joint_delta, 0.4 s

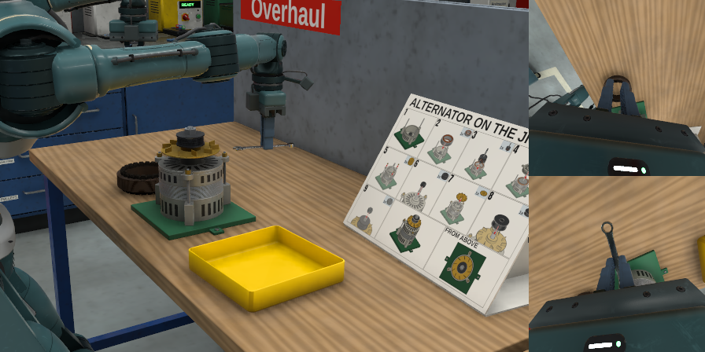R joints 92 -5 -99 44 -81 85 -122, 570 27 139, -1 0 -100, -17 -99 0, 9. L joints 121 76 -106 108 -79 102 -83, 390 387 257, -1 0 -100, 90 -43 -1, 14. Torso joints 406. Base. Camera -105 -1289 547, 43 85 -31, 89 -45 1

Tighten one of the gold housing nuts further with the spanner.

R497464506493490499325491 B500500500
